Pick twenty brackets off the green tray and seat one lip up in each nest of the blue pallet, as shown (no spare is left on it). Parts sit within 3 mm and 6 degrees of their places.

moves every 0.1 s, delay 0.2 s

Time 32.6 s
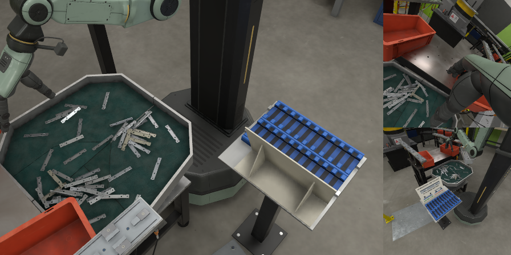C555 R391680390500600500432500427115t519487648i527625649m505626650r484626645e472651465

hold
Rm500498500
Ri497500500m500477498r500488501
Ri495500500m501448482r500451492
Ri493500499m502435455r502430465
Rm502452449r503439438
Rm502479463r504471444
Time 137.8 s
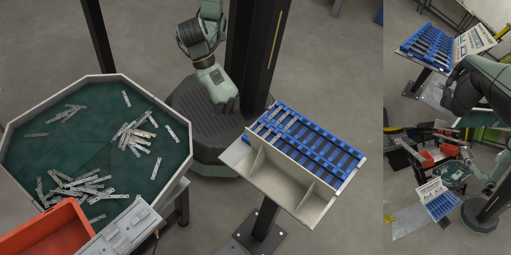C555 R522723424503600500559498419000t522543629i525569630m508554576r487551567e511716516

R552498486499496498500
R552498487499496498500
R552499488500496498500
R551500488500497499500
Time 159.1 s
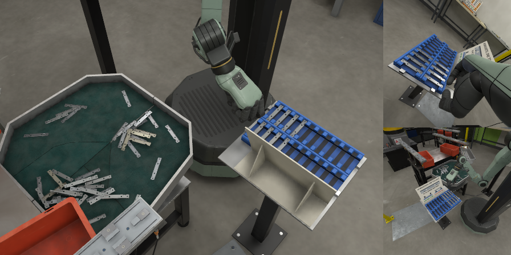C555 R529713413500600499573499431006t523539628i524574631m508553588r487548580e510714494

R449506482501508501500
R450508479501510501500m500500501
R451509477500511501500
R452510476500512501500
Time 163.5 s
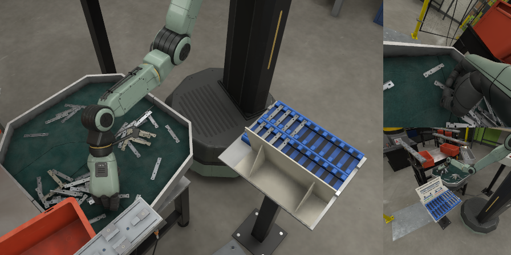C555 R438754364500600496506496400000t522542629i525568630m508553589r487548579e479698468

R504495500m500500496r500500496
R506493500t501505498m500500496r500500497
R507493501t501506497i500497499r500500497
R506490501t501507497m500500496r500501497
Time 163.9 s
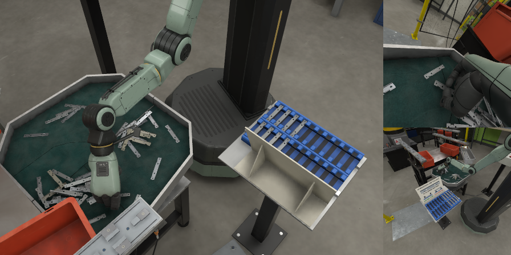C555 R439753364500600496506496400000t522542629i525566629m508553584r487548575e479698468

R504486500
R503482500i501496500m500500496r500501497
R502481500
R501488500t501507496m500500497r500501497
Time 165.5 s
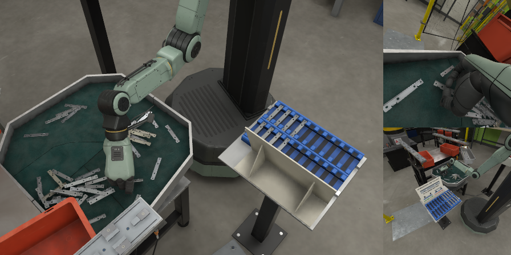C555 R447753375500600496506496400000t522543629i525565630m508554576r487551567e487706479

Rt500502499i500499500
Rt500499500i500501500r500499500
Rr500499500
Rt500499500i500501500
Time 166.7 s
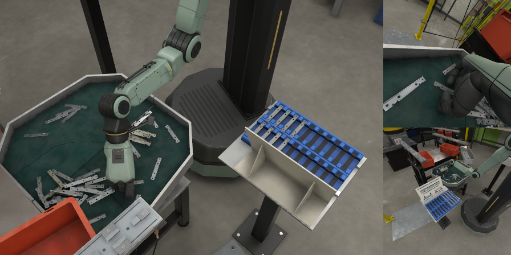C555 R447755375500600496506496400010t522535628i524575630m508554583r487549573e487706479

Rm500500504r500500503
R501501501m500500502
Ri500499500
R500502500t500504500i500496500
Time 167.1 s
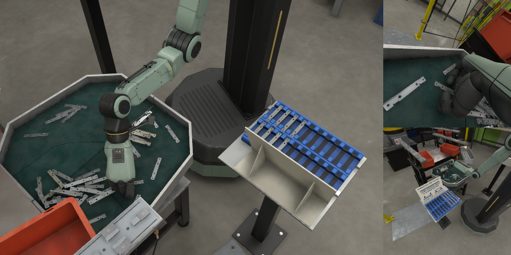C555 R448755375500600496506496400010t522535628i524575630m508553589r487548579e487706479

hold
Rt500504500i500496500
Rt500503500i500495500
Rt500503500
Ri500496501
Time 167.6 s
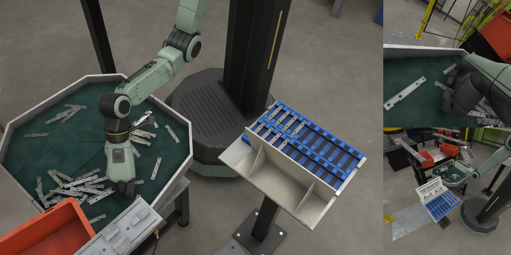C555 R448755375500600496506496400005t522538628i524572630m508553589r487548580e487706479

Rt500503501i500496501
Rt500504500i500496500
Rt500504500i500495500
Rt501502499i501498499
Rt501504497i501496497m500500497r500500497
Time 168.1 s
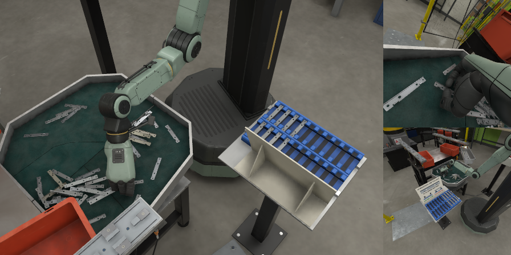C555 R448755375500600496506496400000t522541629i525567631m508552589r487548580e487706479

R500502501t501506496i501494496m500500496r500500496
R500499501t501506497
R500494501m500500496r500500497
R500489500t501507497m500500496r500500497
R500486500m500500496r500500497
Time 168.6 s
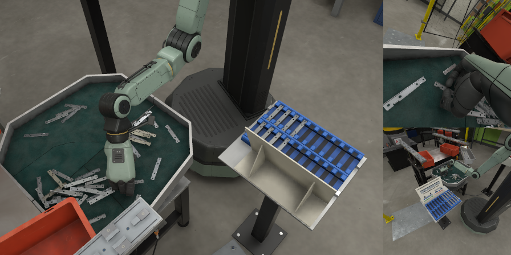C555 R448755375500600496506496400000t522541629i525566631m508553586r487548576e487706479

R500481500m500500496r500501497
R500479500m500500496r500501497
R500486499
R500495499m500501497r500501497
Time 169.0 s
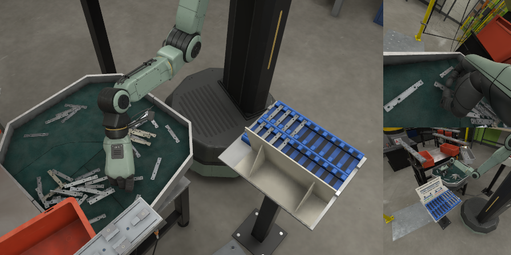C555 R448748375500600496506496400000t522541629i525566631m508553581r487549572e487706479

hold
hold
R511495506500499500500m500501499r500501498
R524489512500497500500
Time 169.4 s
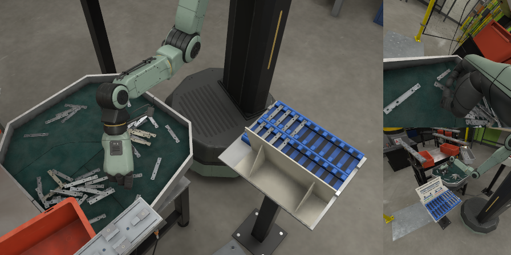C555 R448745375500600496506496400000t522541629i525566631m508554577r487550569e487706478

R535485516500493500500
R541482518501489500500
R543481520501487500500
R545481521501485499500
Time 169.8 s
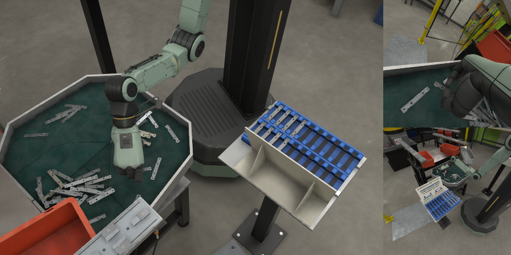C555 R457740380500600496511496401001t522541629i525566631m508555576r487551567e491708483

R546482521501483499500
R547484521501483499500
R547486522501483499500
R547487522501483499500
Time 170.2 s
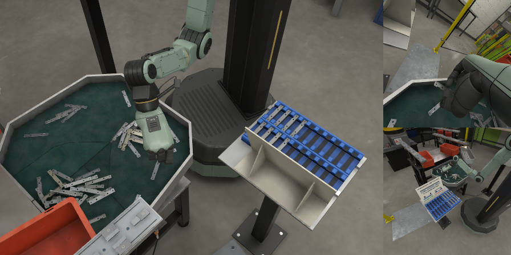C555 R477732389500600496533496406001t522541629i525566631m508555576r487551567e497711488

R548490522501484499500
R549491522501485499500
R549493523501488498500
R549495522500491498500
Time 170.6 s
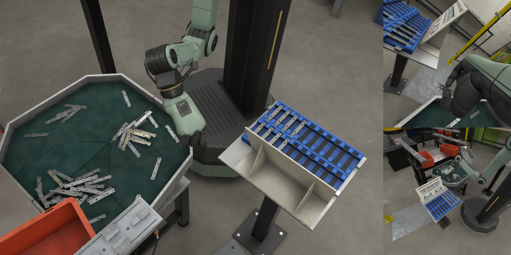C555 R498726399500600496555497417001t522541629i525566631m508555576r487551567e502713493

R550497521500494499500
R550497520
R551497517
R553497513
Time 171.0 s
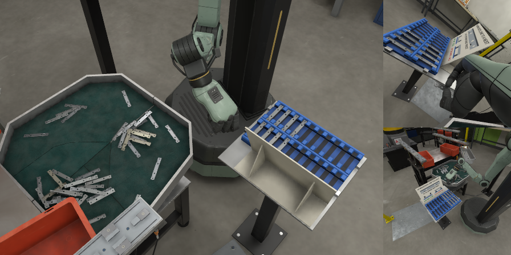C555 R519724409501600496566497425001t522541629i525566631m508555576r487551567e508715501

R553498508
R553499503
R553499496
R552499490500500499500
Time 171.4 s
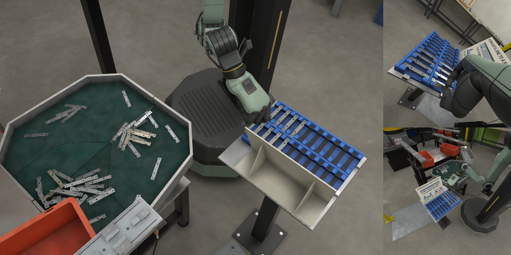C555 R542723415501600497566497425001t522541629i525566631m508555576r487551567e512716506

R550499487
R547501486
R540505487
R533510489
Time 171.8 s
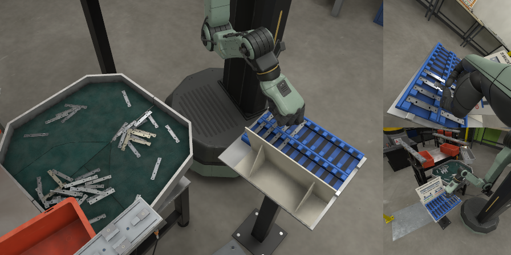C555 R566722412501600497566497425001t522541629i525566631m508555576r487551567e517715500

R524514492
R517514495
R509508497
hold
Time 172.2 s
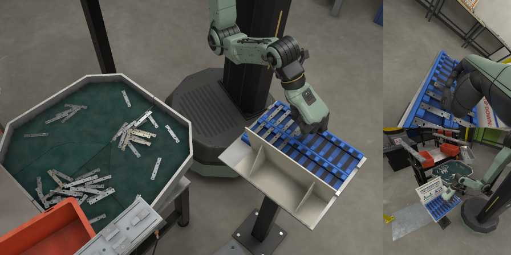C555 R581726408501600498566498425001t522541629i525566631m508555576r487551567e522713495

hold
hold
hold
R500504500
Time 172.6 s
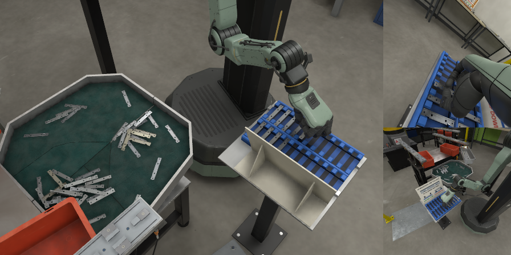C555 R583728407502600497566497425001t522541629i525566631m508555576r487551567e523713495

R500508500
R499508500
R499507500
R500505500
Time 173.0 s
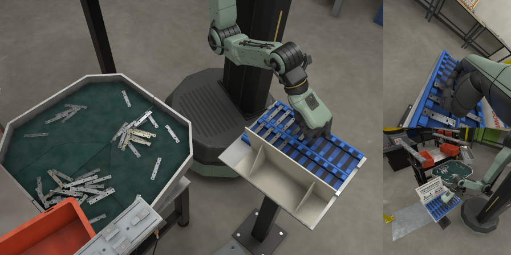C555 R583730407502600497566497425001t522541629i525566631m508555576r487551567e522713496

R500503500t501505498i501496498
Rt500502499i500498499
R500501500t500499500i500501500
hold
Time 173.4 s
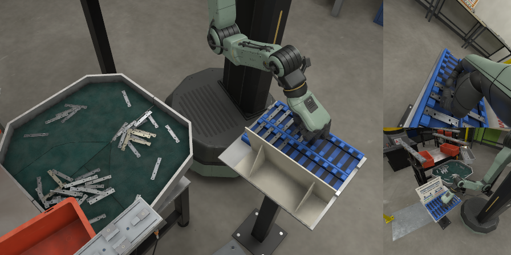C555 R583732407502600497566496425001t522541629i525566631m508555576r487551567e522714497

Rt500498500
Ri500502500
Rt500496500i499504500
Rt500495501
Rt500495501
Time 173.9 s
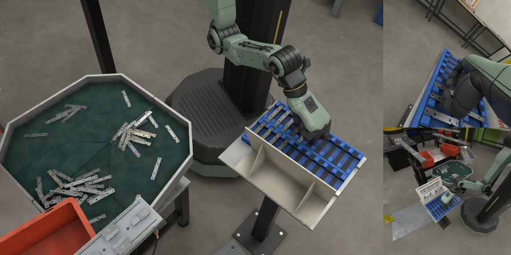C555 R583733407502600497566497425003t522539628i525568631m508555576r487551567e522714497

Rt500496501
Rt500496501
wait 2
Rt501498500
hold
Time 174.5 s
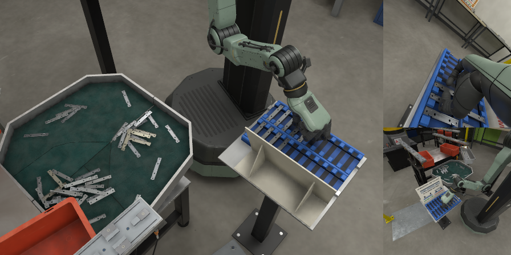C555 R583732407502600497566497425009t522535627i524571631m508555576r487551567e522714496

Rt500499500
R499501501
R499499501t500500501
R499495501
R498489501t500499502i499503500m500498514r500497513
R491482501501500501500t500503501i500503500
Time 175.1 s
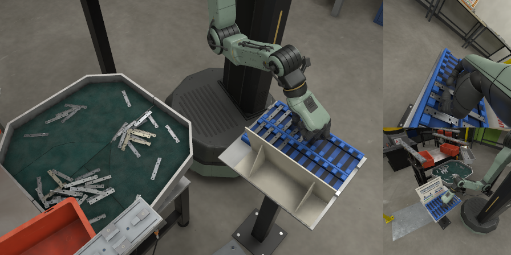C555 R583732407502600497566497425009t522535628i524571631m508555576r487551567e522714497

R481479502503500502500t500504500m500498510
R469482505m500500503
R458488507501501500500
R450494509
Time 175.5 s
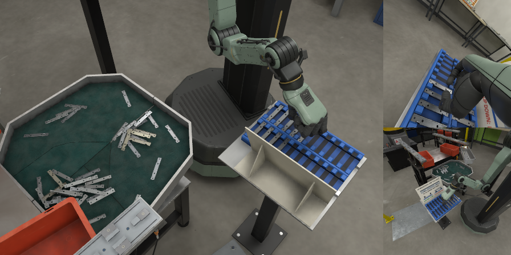C555 R576724408500600499566499425006t522537629i524574631m508552589r487548580e522713494

R447498509501502501500
R447500508
R447501508501502501500
R447501507
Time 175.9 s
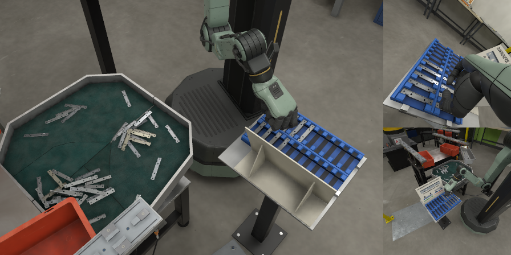C555 R554722412501600500564499424005t522538629i524574631m508552589r487548580e515715500

R446500506500502501500
R446501503
R446502500501502501500
R446502497501503501500
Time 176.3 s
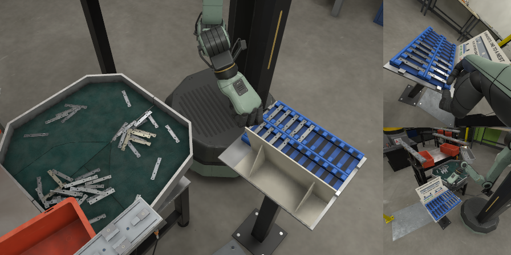C555 R530722415501600499562499422005t522538629i524574631m508552589r487548580e511715505

R447502494
R447502491500502501500
R447502489500503501500
R448503487
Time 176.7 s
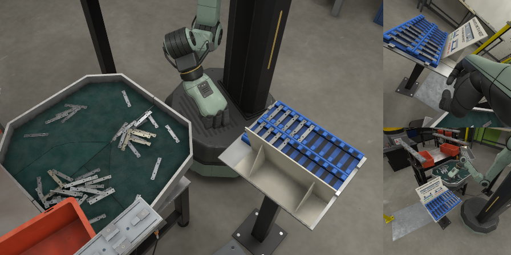C555 R507723413501600500560499420005t522538629i524574631m508552589r487548580e507715502

R448503485501502501500
R448503483500503501500
R449503483500503502500
R450503483500502502500
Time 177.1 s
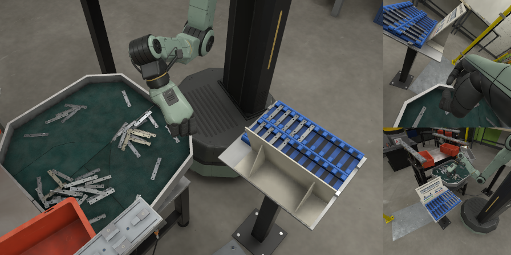C555 R483724406501600500557499418005t522538629i524574631m508552589r487548580e499713493

R450504483500502501500
R449505483500503501500
R449505483
R450505482499502501500
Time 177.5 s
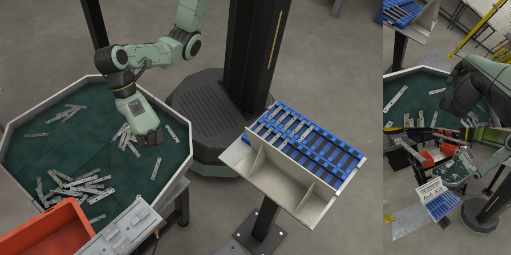C555 R461726398501600501554500416005t522538629i524574631m508552589r487548580e487708484

R450506482499503501500
R450507483
R451507483499502501500
R453507484499502501500
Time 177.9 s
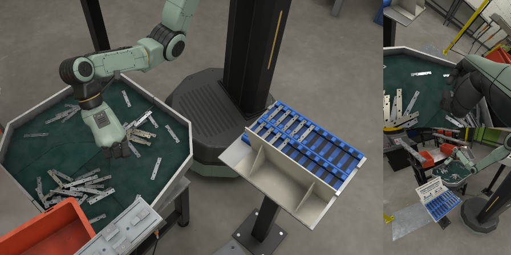C555 R435729389501600501551500414005t522538629i524574631m508552589r487548580e471697473

R456507485
R461506486499501501500
R465505488499502501500
R472504490
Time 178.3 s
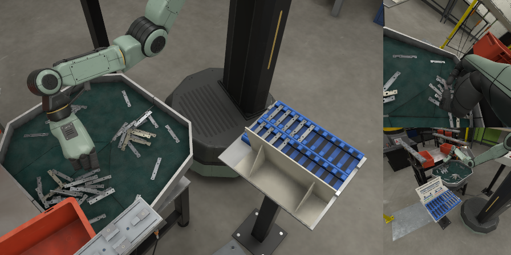C555 R418732383501600500550500413005t522538629i524574631m508552589r487548580e460688467

R478503492
R487502495
hold
R500500499500500501500
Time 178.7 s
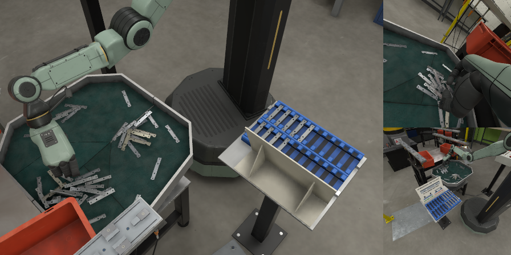C555 R406734379501600500549499413005t522538629i524574631m508552589r487548580e451675461

hold
hold
R508508505
R517515509499500500500
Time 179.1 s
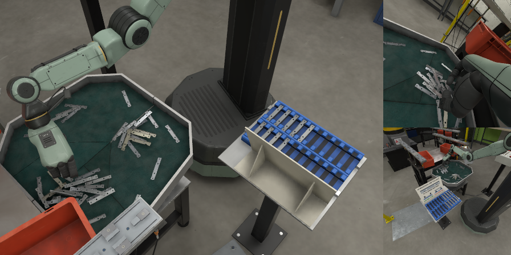C555 R406734379500600500549500413005t522538629i524574631m508552589r487548580e450674461

R522520511
R523522512499500499500
R521524512499500499500
R517523510
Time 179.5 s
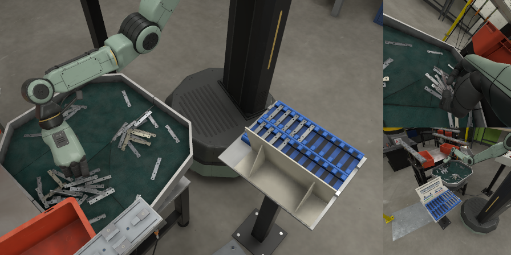C555 R413741383500600499549499413005t522539629i524574631m508552589r487548580e456683465

R511521506499500499500
R506519503
R502516501
R501512500
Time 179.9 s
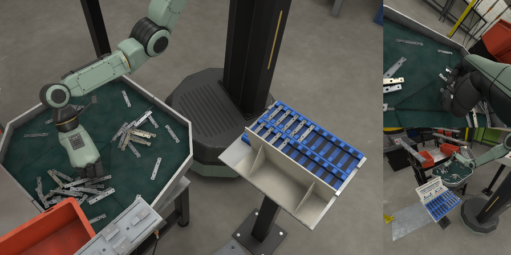C555 R420751387501600497549497413005t522539629i524574631m508552589r487548580e462691471

R500505500
R500502500
Ri500499500
Rt500502499i500497499m500500498r500501497
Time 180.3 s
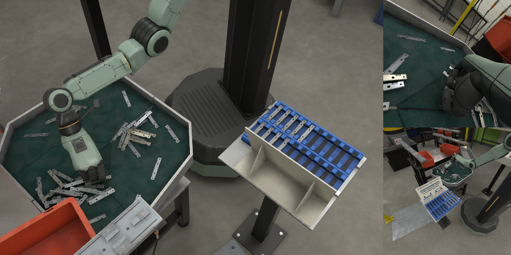C555 R420755387502600497549497413005t522539628i524574630m508552589r487548580e462691471

Rt501504498i501495498m500500496r500500496
Rt501504498i501495498
R500500500t501504499i501496499m500500496r500500497
R500497501t500503500i500497500m500500496r500500497
R500493500i500497500m500500496r500500497
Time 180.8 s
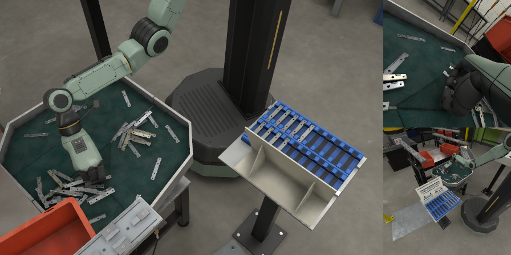C555 R420755387502600497549497413000t523542626i525570628m508552586r487548576e462691471

R500489500t500503500i500497500m500500496r500500497
R500486500t500503500i500497500m500500496r500501497
R500488500t499500502i499500502m500500508r500500507
Rt499502502i500498502
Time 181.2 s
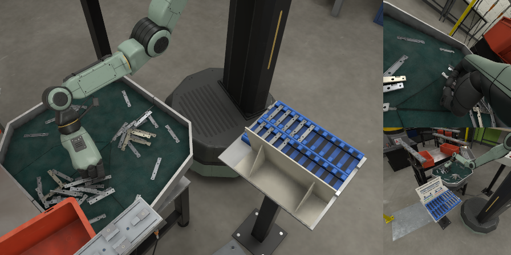C555 R420752387502600497549497413000t523545627i525566628m508552581r487548573e463692471

Rt499503502i500497502
R500500500t500499500i500502500
R495494497501500501500t500494500i499507500
R489487493502500501500t500491500i499510499
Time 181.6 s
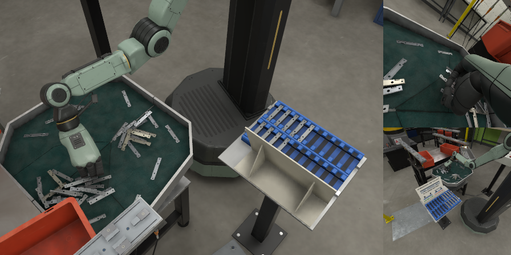C555 R420749387502600497549497413000t522547629i525564631m508552589r487548579e463692471

R484482491502500501500i499507500
R481479490
R481479490
R482481491
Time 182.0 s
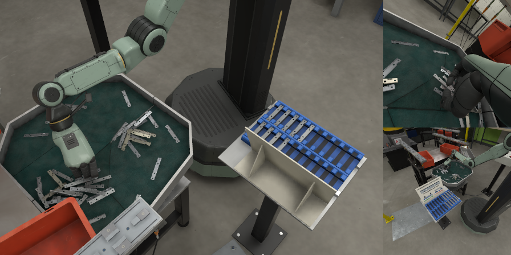C555 R416744384500600499549499413004t522540629i524573630m508552589r487548580e459687467

R485484492
R488487493
R493492496
R497497499
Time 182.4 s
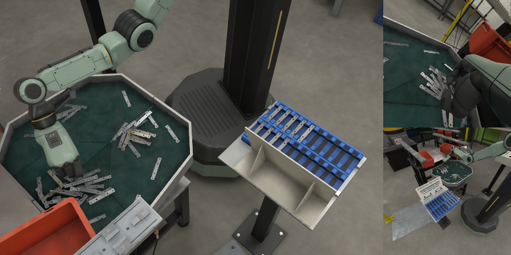C555 R407735379500600500549500413005t522538629i524574630m508552589r487548580e451675461

hold
hold
R508507504
R517515509
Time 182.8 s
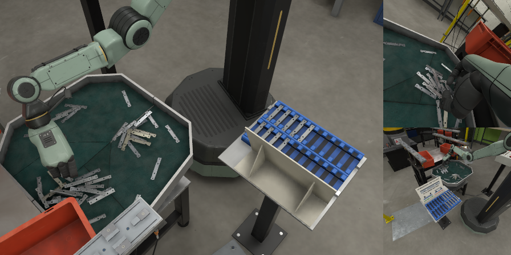C555 R406734379500600500549500413005t522538629i524574630m508552589r487548580e450674461

R522521512499500499500
R523523512
R522524511499500499500
R518523509
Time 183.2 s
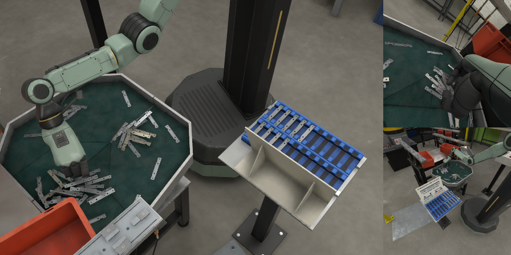C555 R413741383501600499549498413005t522538629i524574630m508552589r487548580e456683465

R511521506499500500500
R506519503
R502516501
R500511500
